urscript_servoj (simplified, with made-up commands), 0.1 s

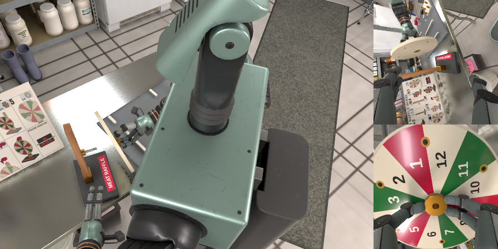R joints -35 29 100 128 -43 58, 360 -210 191, 65 73 -20, -5 -22 -97, 31, tips 0 -26 129, 12 23 131, -12 23 131. L joints -34 1 132 53 -78 -72, 298 58 247, 28 -77 -57, -19 54 -82, 126, tips 0 75 145, 12 -74 147, -12 -74 147. Torso joints 931. Base. Camera 40 304 1127, 8 -58 -81, -97 -25 8
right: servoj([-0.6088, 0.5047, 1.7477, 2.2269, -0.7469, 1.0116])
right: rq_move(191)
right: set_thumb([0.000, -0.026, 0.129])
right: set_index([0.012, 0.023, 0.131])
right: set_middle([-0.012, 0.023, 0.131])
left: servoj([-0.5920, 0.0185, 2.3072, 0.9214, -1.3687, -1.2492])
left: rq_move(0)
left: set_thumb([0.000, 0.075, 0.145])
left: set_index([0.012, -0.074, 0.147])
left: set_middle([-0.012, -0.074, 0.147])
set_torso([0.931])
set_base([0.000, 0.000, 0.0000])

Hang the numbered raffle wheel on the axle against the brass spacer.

right: servoj([-0.6143, 0.4041, 1.7416, 2.3192, -0.7445, 0.9674])
right: rq_move(221)
right: set_thumb([0.000, -0.013, 0.124])
right: set_index([0.012, 0.011, 0.126])
right: set_middle([-0.012, 0.011, 0.125])
left: servoj([-0.5929, 0.0207, 2.3069, 0.9233, -1.3666, -1.2493])
set_base([0.000, 0.000, 0.0001])
